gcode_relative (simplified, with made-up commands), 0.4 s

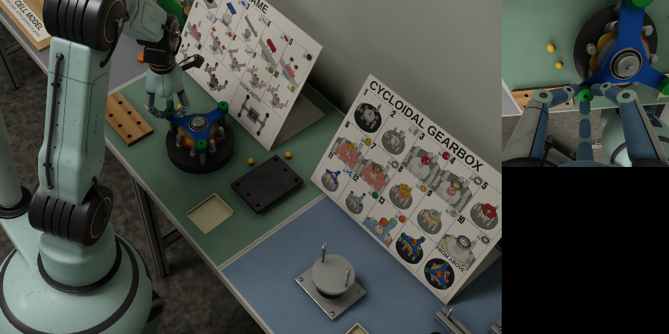R 313 211 107, 0 0 -100, -59 -81 0, 19, tips 0 -17 147, 15 9 146, -16 8 147. Base. Camera -164 -708 1265, 37 46 -81, 78 -62 0

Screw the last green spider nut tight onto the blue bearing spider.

G91 G1 X-0.9 Y0.2 Z0.4 A0.2 B0.2 C-1.7 S18.0
M100 (thumb) 0.0 -14.4 6.5
M100 (index) 16.4 9.1 7.9
M100 (middle) -17.0 9.3 8.2
